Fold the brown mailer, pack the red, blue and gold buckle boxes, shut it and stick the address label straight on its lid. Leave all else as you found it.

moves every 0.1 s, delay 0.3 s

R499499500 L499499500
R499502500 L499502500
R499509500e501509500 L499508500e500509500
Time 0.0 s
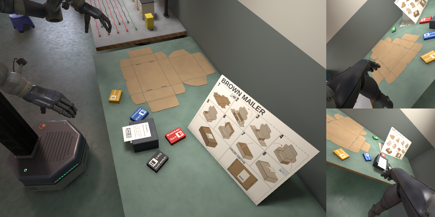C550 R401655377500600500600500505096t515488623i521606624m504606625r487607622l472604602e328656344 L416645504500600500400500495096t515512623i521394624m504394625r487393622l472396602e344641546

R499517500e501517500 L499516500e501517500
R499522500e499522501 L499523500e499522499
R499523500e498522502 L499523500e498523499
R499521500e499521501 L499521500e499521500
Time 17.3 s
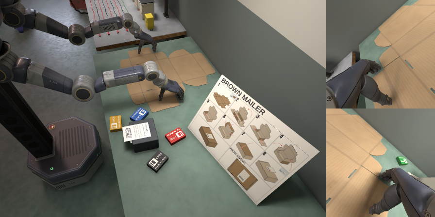C550 R510704441493600498594507532088t515495624i521598626m504598625r487599622l472599605e415661413 L474704544493600498406493467087t515504625i521402625m504403625r488401622l472401605e377664525

hold
hold
hold
R493500501499499501500 L495500495
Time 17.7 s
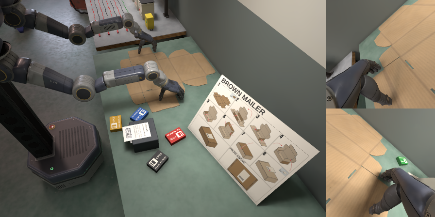C550 R510704441493600498594508532089t515495624i521598626m504599625r487599622l472599605e415660413 L474704544492600498406492467088t515504625i521402625m504402625r488401622l472401605e377663525

R487500502 L491501493m500500501
R483500507500500501500m501499501 L487501500
R483500512 L484501510
R483500516 L483501516499500501500
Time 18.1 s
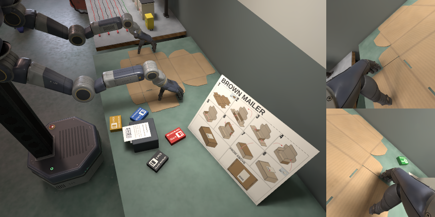C550 R507704442492600497594508533089t515495624i521598626m504600625r487599622l472599605e413663413 L472704542492600498406492467089t515504625i521402625m504400625r488401622l472401605e375666525

R482500517m501498500 L483501517m500502500
R482501516 L483501516
R482501514 L481501515
R477500511 L478501512m499501500
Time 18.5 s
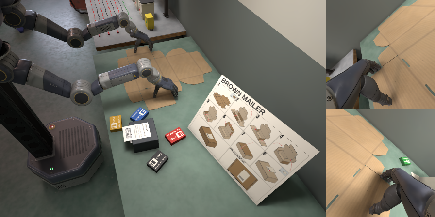C550 R500704447492600497594508533089t515495624i521598626m504599626r487599622l472599605e409669414 L466704548492600497406492468089t515505625i521401625m504400626r488401622l472401605e371670527

R473500508 L474501508
R470500503m500499500 L470501503
R467500498 L467501499m499502500
R466500493 L466501494
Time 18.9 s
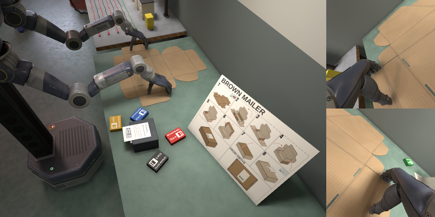C550 R491704452492600497594508533089t515495624i521599626m505599625r487599622l472599605e404675414 L457704553492600497406492468089t515505625i521401625m504401625r488401622l472401605e365676528

R466500491m499499500 L466501491m500502500
R467500489 L466501489
R467500488m499500500 L466501489
R467499488i500500499 L466501489
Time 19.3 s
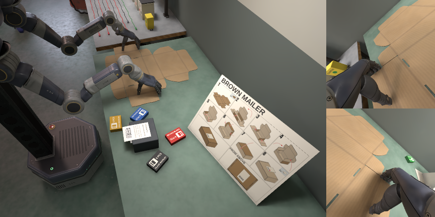C550 R477704450492600497594508533089t515495624i521599625m505598625r487599622l472599605e394684411 L443704551492600497406492467088t515505625i521401625m503401625r488401622l472401605e355685526

R467499488 L466500489i500501501
R467500488 L466500489m501501501
R467500489i500500501 L466501489
R467499489 L467501488
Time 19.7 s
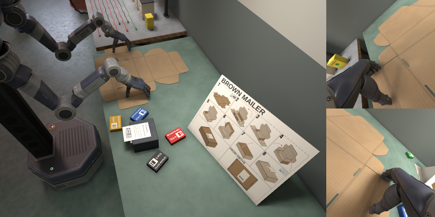C550 R462704445492600497594508533089t515495624i521599625m504598625r487599622l472599605e383691409 L428704546492600497406492467088t515505625i521401625m504402625r488401622l472401605e344691522

R467500488m501500500 L467501488
R468500488i500499500 L467501489499501501500i500502500m500502500
R471498490500501501500 L469499491
R487489493m500499500 L484490498
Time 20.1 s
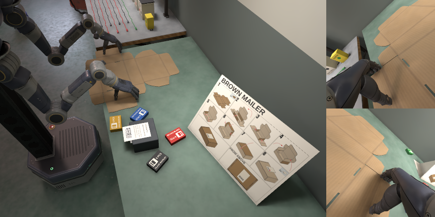C550 R448704440492600497594508533089t515495624i521599626m504599625r487599622l472599605e371696407 L414704540492600498406492468088t515505625i521401626m504401626r488401622l472401605e333696516

R504481496 L501481505500500501500m499500500
R508486499 L506486505i500499500m500499500
R503495500 L502495502
hold
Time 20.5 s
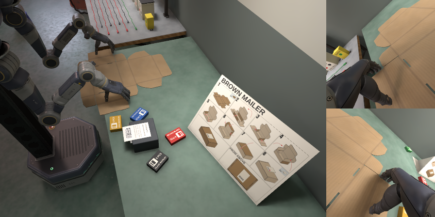C550 R442699437492600497594509532088t515495624i521598625m504598625r487599622l472599605e368696406 L407700539492600497406491468087t515505625i521403626m504403626r488401622l472401605e331696516

hold
hold
hold
R500501500 L501500499
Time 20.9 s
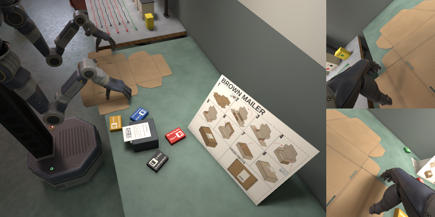C550 R442698437491600497594509532088t515495624i521598625m504598625r487599622l472599605e370696406 L407698540491600497406491468088t515505625i521402626m504402626r488401622l472401605e333696516

L501500499
hold
hold
B499500500
